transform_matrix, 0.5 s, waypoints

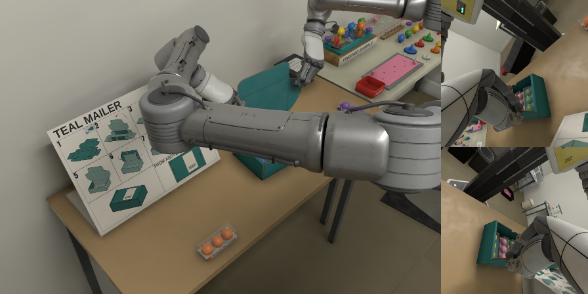R 657 -130 169, 16 38 -91, -90 43 2, 2, tips 17 39 134, 24 53 135, 7 61 136, -11 69 131. L 647 162 169, 19 -36 -91, 87 50 -1, 3, tips 17 -39 134, 24 -56 135, 7 -62 136, -12 -74 131. Base. Camera -121 698 916, 61 -41 -68, -56 -83 0
right matrix: -0.399 -0.902 0.165 0.657 -0.817 0.431 0.383 -0.130 -0.417 0.018 -0.909 0.169; gripper: 0.002; thumb: 0.017 0.039 0.134; index: 0.024 0.053 0.135; middle: 0.007 0.061 0.136; ring: -0.011 0.069 0.131
left matrix: -0.460 0.867 0.191 0.647 0.790 0.498 -0.357 0.162 -0.405 -0.013 -0.914 0.169; gripper: 0.003; thumb: 0.017 -0.039 0.134; index: 0.024 -0.056 0.135; middle: 0.007 -0.062 0.136; ring: -0.012 -0.074 0.131
base: 0.000 0.000 0.000

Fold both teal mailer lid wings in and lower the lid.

right matrix: -0.400 -0.902 0.165 0.657 -0.817 0.432 0.383 -0.130 -0.416 0.018 -0.909 0.169; gripper: 0.000; thumb: 0.017 0.052 0.129; index: 0.023 0.045 0.132; middle: 0.006 0.055 0.132; ring: -0.011 0.067 0.130
left matrix: -0.461 0.867 0.191 0.647 0.790 0.499 -0.356 0.162 -0.404 -0.013 -0.915 0.168; gripper: 0.000; thumb: 0.017 -0.052 0.130; index: 0.023 -0.051 0.133; middle: 0.006 -0.055 0.134; ring: -0.012 -0.072 0.131
